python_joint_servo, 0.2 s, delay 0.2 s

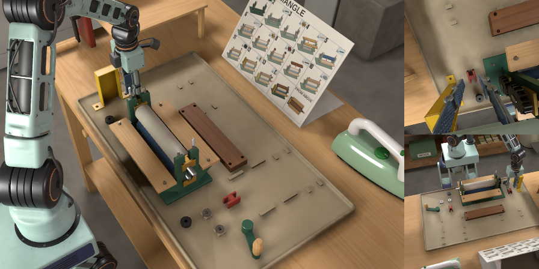R joints -51 33 -16 99 12 50 30, 423 316 85, -1 0 -100, -1 -100 0, 42. Torso joints 368. Base. Camera -9 -695 1112, 37 55 -75, 83 -56 0
arm.servo_j([-0.885, 0.574, -0.278, 1.731, 0.206, 0.869, 0.520])
arm.gripper.move(0.042)
torso.move(0.368)
base.move(0.000, 0.000, 0.000)

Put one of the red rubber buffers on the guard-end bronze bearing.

arm.servo_j([-0.882, 0.586, -0.272, 1.743, 0.211, 0.843, 0.517])
